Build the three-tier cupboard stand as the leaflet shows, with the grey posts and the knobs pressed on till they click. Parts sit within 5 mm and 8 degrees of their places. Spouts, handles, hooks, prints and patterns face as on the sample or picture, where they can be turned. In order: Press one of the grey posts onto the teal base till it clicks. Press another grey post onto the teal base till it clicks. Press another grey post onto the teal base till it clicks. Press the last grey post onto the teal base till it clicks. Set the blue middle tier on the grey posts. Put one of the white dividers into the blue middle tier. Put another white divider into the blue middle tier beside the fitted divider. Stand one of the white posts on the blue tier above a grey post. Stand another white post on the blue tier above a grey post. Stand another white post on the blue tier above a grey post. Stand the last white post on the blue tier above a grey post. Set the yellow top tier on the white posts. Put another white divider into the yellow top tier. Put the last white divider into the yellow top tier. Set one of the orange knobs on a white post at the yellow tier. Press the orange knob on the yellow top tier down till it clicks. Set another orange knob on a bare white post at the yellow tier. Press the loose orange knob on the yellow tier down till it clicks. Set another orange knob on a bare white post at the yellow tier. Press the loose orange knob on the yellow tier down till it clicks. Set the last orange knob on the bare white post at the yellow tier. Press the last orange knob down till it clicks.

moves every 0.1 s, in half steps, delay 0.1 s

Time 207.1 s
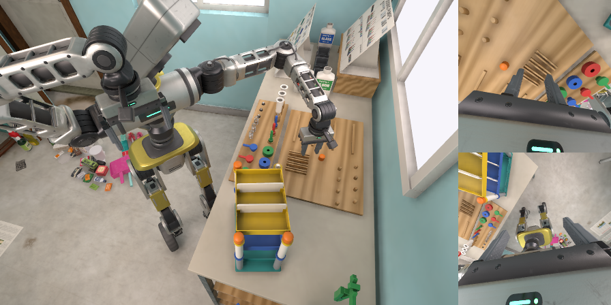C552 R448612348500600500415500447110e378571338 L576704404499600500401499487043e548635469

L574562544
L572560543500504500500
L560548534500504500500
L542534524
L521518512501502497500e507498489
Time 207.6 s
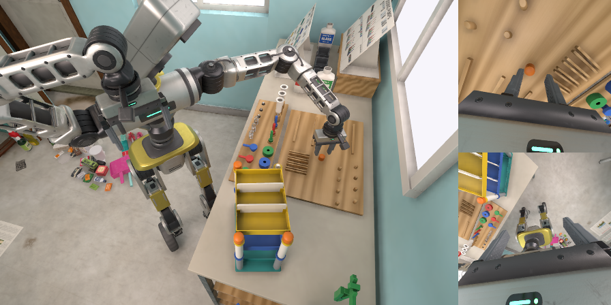C552 R448612348500600500415500447110e378571338 L594719415499600500400499491043e549637465

hold
hold
L500500500
L500502500
L498518501
L497536503498498501500
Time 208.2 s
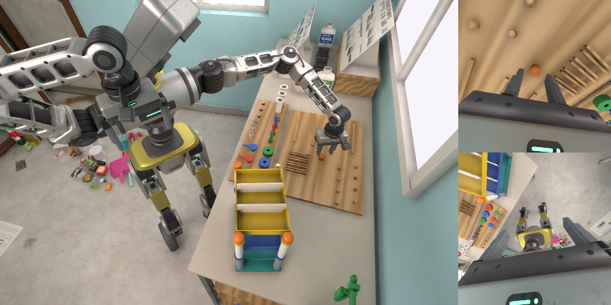C552 R448612348500600500415500448110e378571338 L595721415500600500400500492043e550637463

L499542503
L500536500
L499520498
L498506501
hold
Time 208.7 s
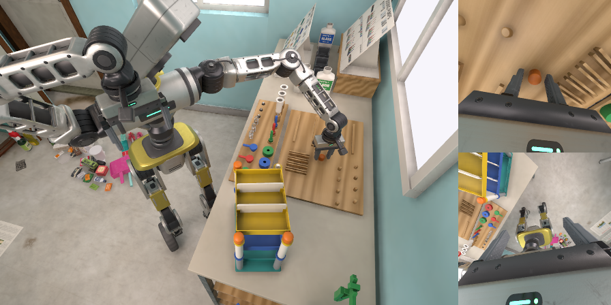C552 R448612348500600500415500448110e378571338 L595729416500600500400500491043e551639461

L500500500500500500460
L502500499500500500460
L500500500500500500468
hold
hold
hold
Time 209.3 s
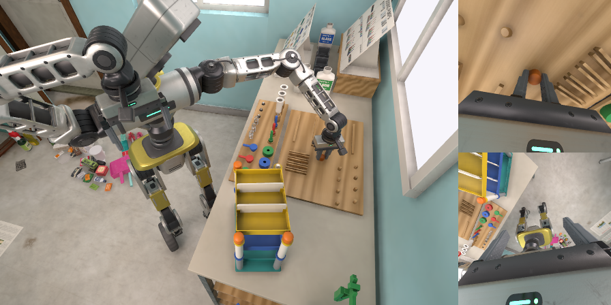C552 R448612348500600500415500448110e378571338 L595729416500600500400500491025e551639461

L500476494
L499450485500502500500
L495436461500504500500
L492434439500504500500
L488430424501506502500
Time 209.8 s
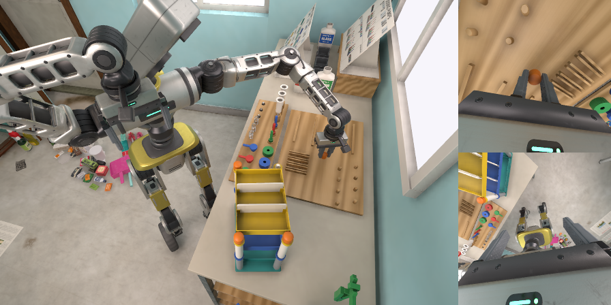C552 R448612348500600500415500448110e378571338 L594717408500600499400500493025e551637461

Re500502500 L485428420501506502500e512484462
L480426422500506500500
L476424424500506500500
L469424428500506500500
L466422431500506500500
